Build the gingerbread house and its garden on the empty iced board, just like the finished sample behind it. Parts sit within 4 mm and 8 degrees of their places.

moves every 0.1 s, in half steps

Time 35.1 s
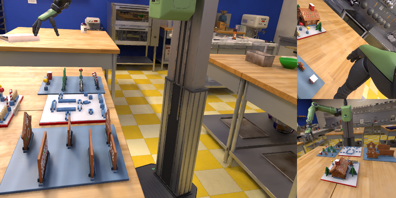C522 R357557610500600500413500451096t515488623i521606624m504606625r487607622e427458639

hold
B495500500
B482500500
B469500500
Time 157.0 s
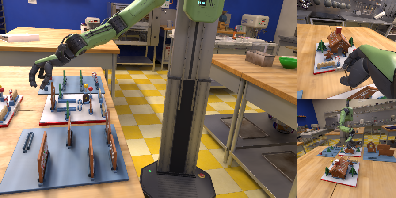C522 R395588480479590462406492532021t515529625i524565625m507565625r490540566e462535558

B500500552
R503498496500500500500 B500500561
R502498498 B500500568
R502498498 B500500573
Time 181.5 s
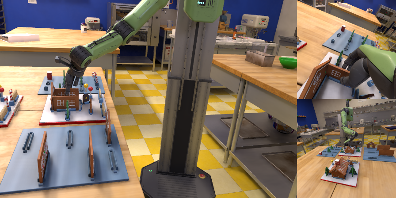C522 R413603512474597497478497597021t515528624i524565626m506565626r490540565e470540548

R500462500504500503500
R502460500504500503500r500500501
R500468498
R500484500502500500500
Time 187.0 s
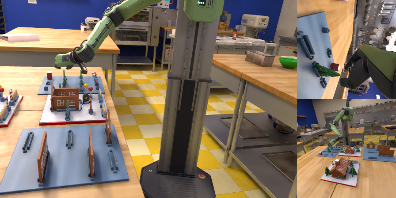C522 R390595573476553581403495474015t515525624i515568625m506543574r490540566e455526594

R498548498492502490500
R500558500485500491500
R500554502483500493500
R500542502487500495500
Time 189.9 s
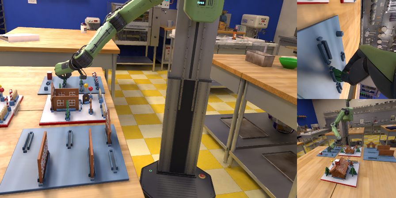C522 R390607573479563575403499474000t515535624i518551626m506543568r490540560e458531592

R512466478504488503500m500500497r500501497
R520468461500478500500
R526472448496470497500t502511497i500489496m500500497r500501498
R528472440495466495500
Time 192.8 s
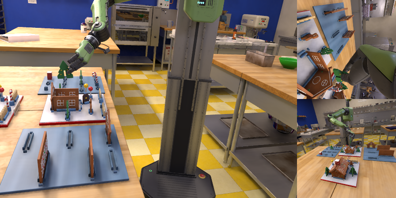C522 R421575495427567488523507403000t516536624i517552625m506545562r490543556e443502587

B500500495
B500500481
R500500502 B500500463
B500500448
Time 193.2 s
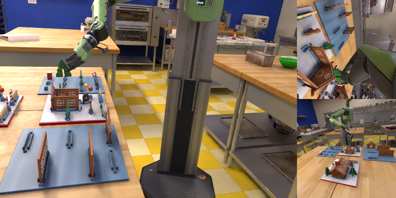C522 R416575503426567492517507402000t516536624i517552626m506545562r490543556e443502594

R499500506500500500500 B500500441
B500500443
B500500454
R501498496 B500500472
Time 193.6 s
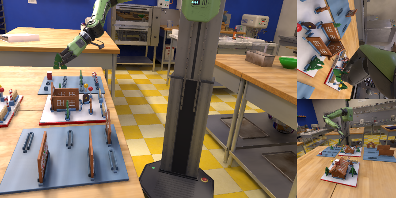C522 R404575530426567504501507400000t516536624i517552625m506545562r490543556e445502614

hold
R503500494
R503500496
hold
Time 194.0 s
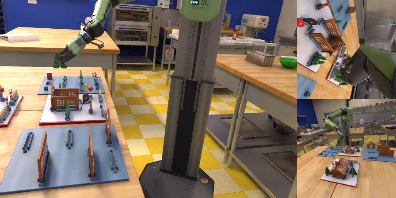C522 R403575532426567505500507400000t516536624i517552625m506545562r490543556e446502617

hold
hold
hold
R503508494498498500500
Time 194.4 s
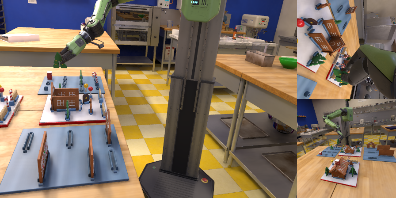C522 R403575532426567505500507400000t516536624i517552625m506545562r490543556e445502616

R504520489496492499500
R507536483494484501500
R508546479492476500500
R508548479488472500500
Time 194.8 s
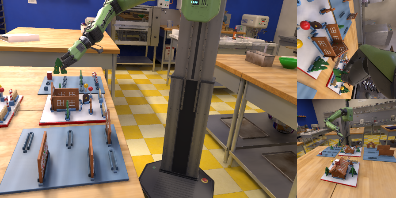C522 R405582528426567494511503401000t516536624i517552626m506545562r490543556e451515619

R507542483487472502500
R507536487489476504500
R506530491491484504500
R503524496493492503500
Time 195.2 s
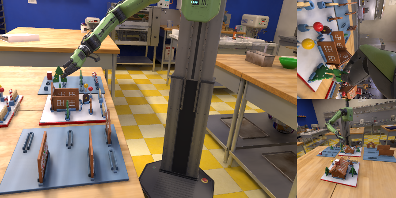C522 R406590525427565476527496404000t516536624i517552625m506545562r490543556e457525619

R500520498496496501500
R500520500498498502500
R502522500498500502500
R500520500
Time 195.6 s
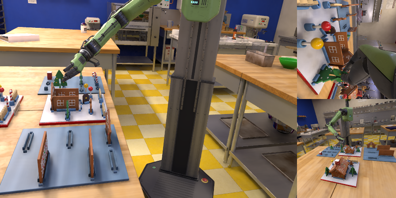C522 R406595525427563473529493405000t516536624i517552625m506545562r490543556e461530618

R500520500500502502500
R500520500500502502500
R502520500
R502520500500502500500
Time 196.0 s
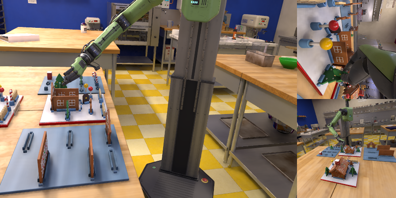C522 R406599525426562474528493404000t516536624i517552626m506545562r490543556e464535617

R500520498500502502500
R500520498498502502500
R502522498
R502520500
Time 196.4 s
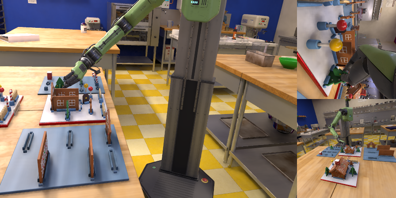C522 R406604525425561474527492404000t516536624i517552625m506545562r490543556e467539614

R500520500500502502500
R500520500
R502518498500502500500
R500510498
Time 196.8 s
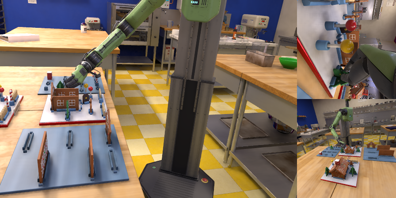C522 R406608525424561475526492404000t516536624i517552625m506545562r490543556e469542612

hold
hold
hold
Rt501506498i500494498
Rt500499500i500499500
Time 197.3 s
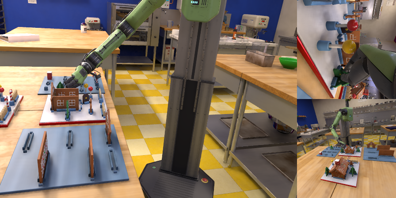C522 R406609524424561475525492404000t516536624i517552626m506545562r490543556e470543612

Rt500498500i500501500
Rt500497500i500502500
Rt500497500i500504500
Rt500493500i499512500m500500502r500499502
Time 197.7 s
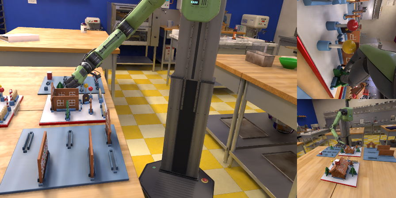C522 R406609524424561475525492404002t516533624i517555626m506545562r490543556e470542612

Rm500497504r500499505
Rt500497500m500498508r500499505
Ri499503499m500499504r500499505
Rm500500503r500499505
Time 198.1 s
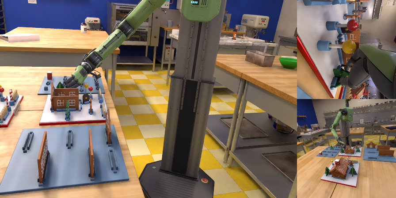C522 R406609524424561475525492404011t516528624i516565626m506543569r490542561e470542612

R500490500t499501500i499500500m500500502r500499504
R500472502r500499503
R500456500502498498500m500500502r500499502
R500444500503498496500m500500502
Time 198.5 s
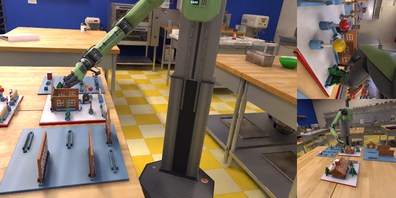C522 R406603525425561475526493404011t515529624i515566626m506543571r490540565e467538614

R500442502505500497500m500500502
R499446504505502495500m500500502
R502460509506508491500m500501502
R502476519507516487500
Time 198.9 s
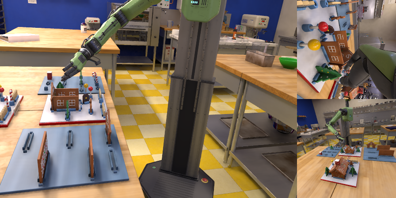C522 R406593526427566479524496403011t515529624i515566626m506543573r490540566e459527619

R502488529507526485500
R503494535507532483500
R504496540505534483500
R504498542505534485500
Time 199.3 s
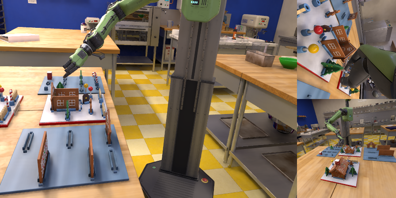C522 R407591534434575498502499400011t515529624i515566626m506544574r490540566e455519621

R504500542503536486500
R506500542502538488500
R506500544502538492500
R504500544499538494500
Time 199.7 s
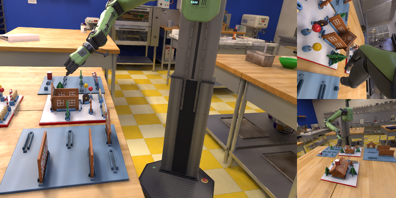C522 R408591543442580516474501403011t515529624i515566626m506544574r490540566e453514622

R506502544499538496500
R506502544500538498500
R506502544500538500500
R504502544500538502500
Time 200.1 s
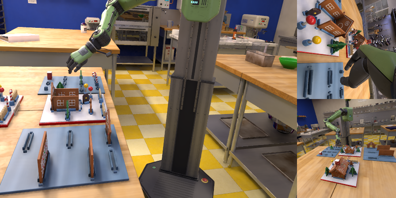C522 R409592554451581531448501415011t515529624i515566626m506544574r490540566e453514623

R504502542502540502500
R504504542502540502500
R504502542499538504500
R502502541499538504500
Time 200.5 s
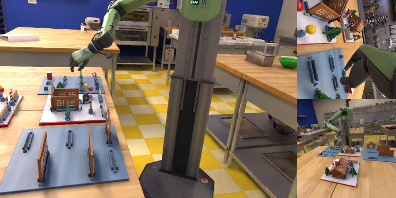C522 R411592563460581544426499433011t515529624i515566626m506544574r490540566e456518624

R502502541499538506500
R504502544499538506500
R503500545498538508500
R504500544496536507500
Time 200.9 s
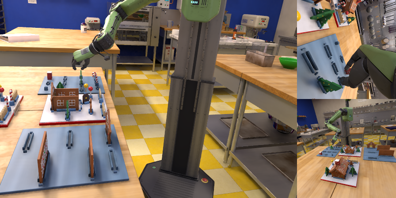C522 R412593573471580552410495457011t515529624i515566626m506544574r490540566e458521624

R503500537496530507500
R502500529497522506500
R501500516499514504500
hold
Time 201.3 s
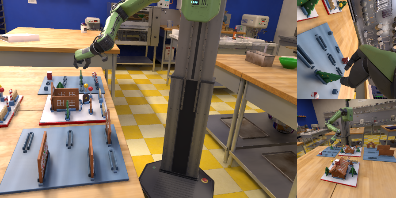C522 R412593579476580555404490474011t515529624i515566626m506544574r490540566e459522625

R500498500
hold
hold
R500502500504500499500
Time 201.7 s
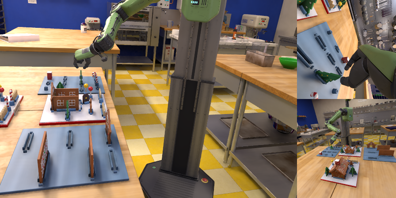C522 R412593579477580556404490474011t515529624i515566626m506544574r490540566e459522625

R496506497507500495500
R494512497511502494500
R494518497512502492500
R498536500500500490500
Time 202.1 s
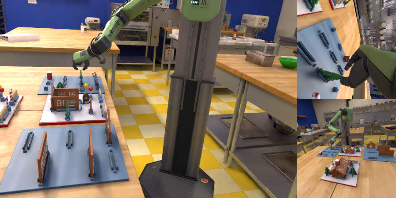C522 R411596579482577561403497475011t515529624i515566626m506544574r490540566e461528622

R500552502489500492500
R499554504485500493500
R500544502487500495500
R500534500491500496500
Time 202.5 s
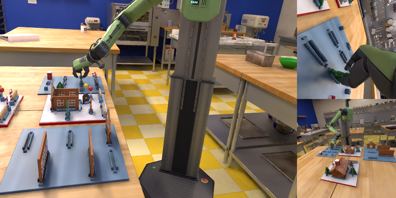C522 R411607580486583554403499475011t515529624i515566626m506544574r490540566e465532622

R500526498493502496500
R500514498
R500504500
hold
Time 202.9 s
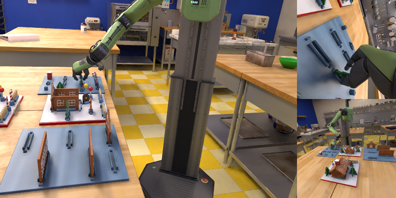C522 R411610579487584552403500476011t515529624i515566626m506544574r490540566e466533622

hold
Rt500503500i500495500
Rt500504500
Ri500494500
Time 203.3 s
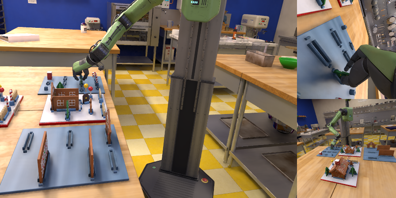C522 R411610579487584552403500476006t515531624i515562626m506544574r490540566e466533622

Rt500503500i501494500
Rt500503500i501494500
Rt500503501i501494500
Rt500503500i501494499
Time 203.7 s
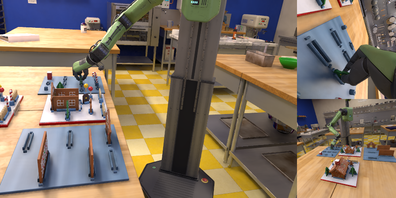C522 R411610579487584552403500476000t515535625i516555626m506544574r490540566e466533622

Rt500504500
Rt500502499i500498499
Rt500506498i500495498r500500499
Rt501510497i501490497m500500497r500500497
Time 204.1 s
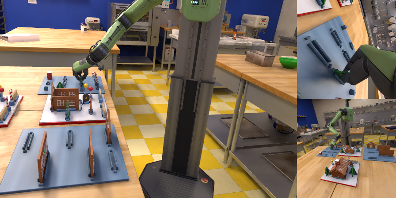C522 R411610579487584552403500476000t515536624i516553625m506544574r490540566e466533622

Rt501512496i502488496
R500498500m500500497r500500497
R502488498502498502500m500500497r500500497
R502476498503498505500m500500497
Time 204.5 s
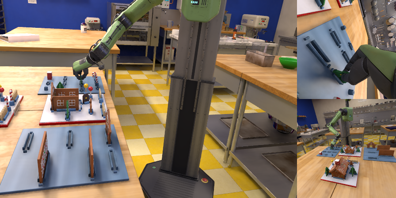C522 R411608579486584553403499475000t515537624i516553626m506544570r490540561e465533622

R499466494503494505500m500500497r500500497
R496458489503490507500
R488454479503482507500m500500497r500501497
R477454471503472507500
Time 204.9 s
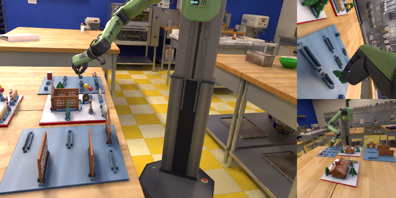C522 R409599576476582552406495465000t515537624i516553626m506544566r490541558e461527624

R474458468505466505500
R476460467507466504500m500500497r500501498
R476462469507466504500
R477464471507464504500
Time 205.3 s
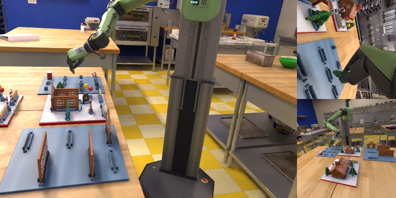C522 R403590569460578548419495442000t515537624i516553626m506544563r490542556e454516623

R479466473509466504500t502511497m500501499r500501499
R479468473511466504500
R481470474511468504500
R482472478510470502500
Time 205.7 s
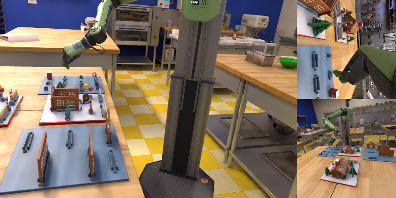C522 R398584563447573543436498423000t515537624i516553626m506545563r490543555e448504620

R487478483508478502500
R494488489504486501500
R499496496502494498500
hold
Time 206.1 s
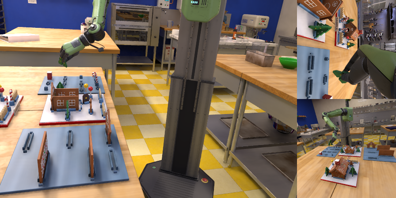C522 R396581561443572539444500417000t515537624i516553626m506545563r490543555e442492614

R500500502500500500500
hold
hold
B500500501
B500500508
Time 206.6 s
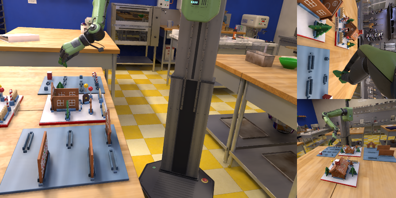C522 R396581561443572539444500417000t515537624i516553626m506545563r490543555e442492614

B500500521
R500498498 B500500537
R501498494 B500500550
R503500494 B500500561
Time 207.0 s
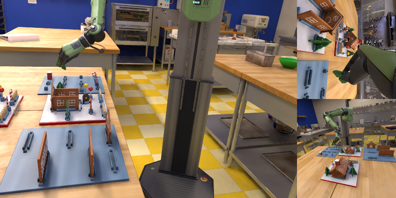C522 R400581544439572533452500412000t515537624i516553626m506545563r490543555e441492601

B500500568
B500500572
B500500573
B500500570
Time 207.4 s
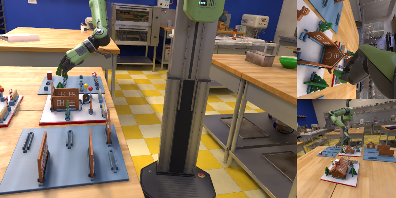C522 R413581510433572520472500404000t515537624i516553626m506545563r490543555e441493575

B500500563
B500500554
B500500543
B500500528
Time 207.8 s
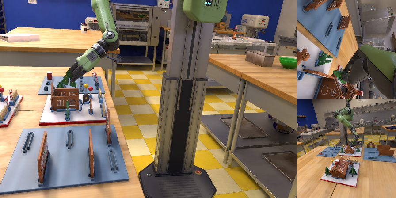C522 R429581485431572509488500401000t515537624i516553626m506545563r490543555e445493554

B500500513
R497500504
hold
hold
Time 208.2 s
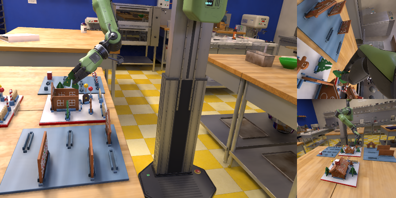C522 R431581482431572507490500400000t515537624i516553626m506545563r490543555e446492550

hold
hold
R499506494499496496500
R496512487500494490500
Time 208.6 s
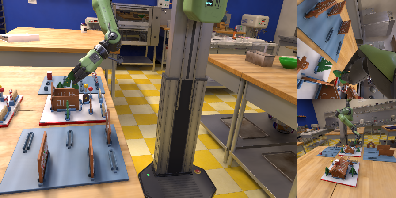C522 R431582482432573506491500400000t515537624i516553626m506545563r490543555e446492551

R492520480499488485500
R491526474498484481500
R491528472496482481500
R492524476495480483500
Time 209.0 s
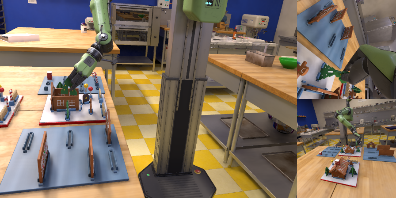C522 R429587477441581498502499400000t515537624i516553626m506545563r490543555e447496554

R495528483497478485500
R496530489496480489500
R499528496497486495500
R500522500496490497500
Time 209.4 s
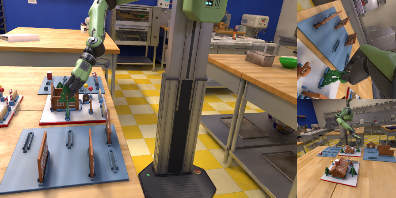C522 R429593474448585489515496401000t515537624i516553626m506545563r490543555e448505559

R500518500498494500500
R500514500498496500500
R502512500498498500500
R502512500498498500500
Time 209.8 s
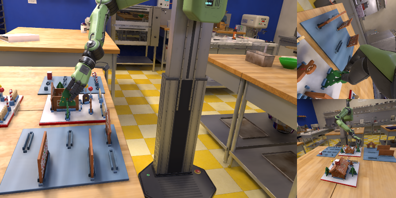C522 R429597474449585486519495402000t515537624i516553626m506545563r490543555e450510562

R500514500498498502500
R500514500498498502500
R502514500
R502514500498498500500
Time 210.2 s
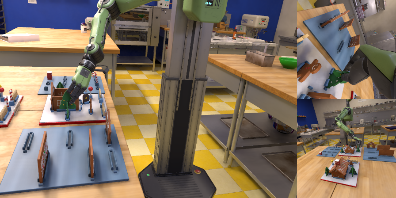C522 R429600474449585484520494402000t515537624i516553626m506545563r490543555e452515563

R500516502498498500500
R500514500498498502500
R500516500
R500516500
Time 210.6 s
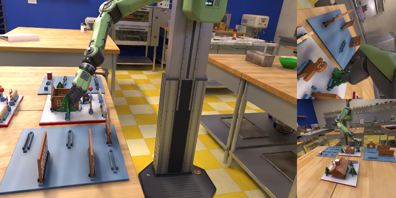C522 R429603474449584482521493403000t515537624i516553626m506545563r490543555e454520564

R500516500
R500518500498500502500
R502518500
R500516500
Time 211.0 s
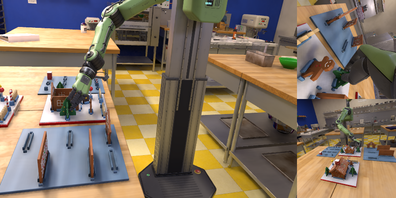C522 R429607474449584482522492403000t515537624i516553626m506545563r490543555e457525564

R500510500
hold
R502500500
hold
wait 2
